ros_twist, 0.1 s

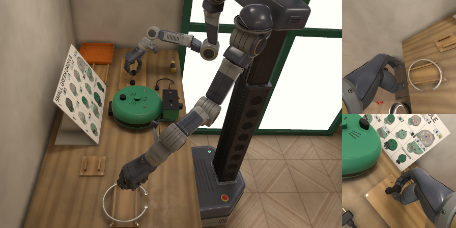R 438 -277 90, -1 1 -100, 97 24 0, 19, tips 16 29 124, 24 63 126, 6 62 125, -10 43 56, -22 42 51. L 500 503 208, 0 0 -100, -99 -16 0, 42, tips 15 -18 124, 23 -75 126, 6 -75 125, -10 -40 66, -21 -39 60. Base. Camera 548 1085 1092, -18 -70 -69, -98 17 8

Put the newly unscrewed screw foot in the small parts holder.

right_twist: {linear: {x: 0.007, y: -0.099, z: -0.093}, angular: {x: 0.02, y: -0.01, z: -0.95}}
right_gripper: {position: 0.004}
right_thumb: {thumb_x: 0.000, thumb_y: 0.000, thumb_z: 0.000}
right_index: {index_x: 0.000, index_y: 0.000, index_z: 0.000}
right_middle: {middle_x: 0.000, middle_y: 0.000, middle_z: 0.000}
right_ring: {ring_x: 0.000, ring_y: 0.000, ring_z: 0.000}
right_little: {little_x: 0.000, little_y: 0.000, little_z: 0.000}
left_twist: {linear: {x: 0.000, y: 0.000, z: 0.000}, angular: {x: 0.00, y: 0.00, z: 0.00}}
left_gripper: {position: 0.042}
left_thumb: {thumb_x: 0.000, thumb_y: 0.000, thumb_z: 0.000}
left_index: {index_x: 0.000, index_y: 0.000, index_z: 0.000}
left_middle: {middle_x: 0.000, middle_y: 0.000, middle_z: 0.000}
left_ring: {ring_x: 0.000, ring_y: 0.000, ring_z: 0.000}
left_little: {little_x: 0.000, little_y: 0.000, little_z: 0.000}
cmd_vel: {linear: {x: 0.000, y: 0.000}, angular: {z: 0.00}}
